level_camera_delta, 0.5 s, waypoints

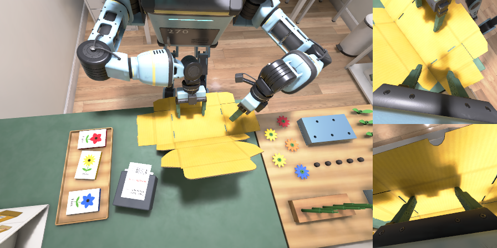R 45 689 361, 5 91 -41, 99 0 13, 95. L 218 598 318, -29 96 -8, 64 25 72, 62. Base. Camera 707, 3 91 41, 100 -4 0

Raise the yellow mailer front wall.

R460470570522506492493 L425575500480569459504 B500500500
